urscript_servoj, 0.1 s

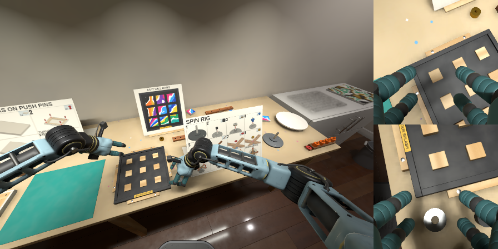R joints 51 27 -74 104 -114 67 -112, 394 53 69, -1 48 -88, 100 2 0, 52, tips 19 -35 131, 19 34 131, -19 34 131, -19 -34 131. L joints 5 80 -13 127 -117 63 -58, 470 320 163, 49 -9 -86, -18 -98 1, 44, tips 19 30 131, 19 -30 131, -19 -30 131, -19 30 131. Torso joints 722. Base. Head 0 43. Camera 136 2 628, 73 0 -68, 0 -100 0
servoj([0.8915, 0.4691, -1.3000, 1.8226, -1.9891, 1.1716, -1.9493]) # right
rq_move(135) # right
set_thumb([0.019, -0.035, 0.131]) # right
set_index([0.019, 0.034, 0.131]) # right
set_middle([-0.019, 0.034, 0.131]) # right
set_ring([-0.019, -0.034, 0.131]) # right
servoj([0.0948, 1.4045, -0.2229, 2.2083, -2.0417, 1.1047, -1.0206]) # left
rq_move(155) # left
set_thumb([0.019, 0.030, 0.131]) # left
set_index([0.019, -0.030, 0.131]) # left
set_middle([-0.019, -0.030, 0.131]) # left
set_ring([-0.019, 0.030, 0.131]) # left
set_torso([0.722])
set_base([0.000, 0.000, 0.0000])
set_head([0.0011, 0.7505])

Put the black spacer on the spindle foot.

servoj([0.8910, 0.4697, -1.3002, 1.8236, -1.9904, 1.1710, -1.9482]) # right
set_middle([-0.019, 0.035, 0.131]) # right
set_ring([-0.019, -0.035, 0.131]) # right
servoj([0.0932, 1.4003, -0.2221, 2.2094, -2.0494, 1.1119, -1.0152]) # left
rq_move(154) # left
set_thumb([0.019, 0.030, 0.130]) # left
